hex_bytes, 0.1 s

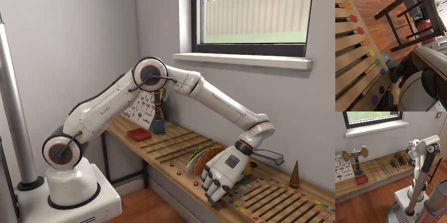R 150 552 733, -29 92 26, -66 0 -75, 14, tips 24 41 155, 25 91 157, 9 62 105, -14 57 93, -30 56 84. Base. Camera 555, -1 29 96, 100 4 0

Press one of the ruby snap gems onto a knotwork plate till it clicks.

800800800800800800E6E800800800800800800800800800800800800800800800800800800
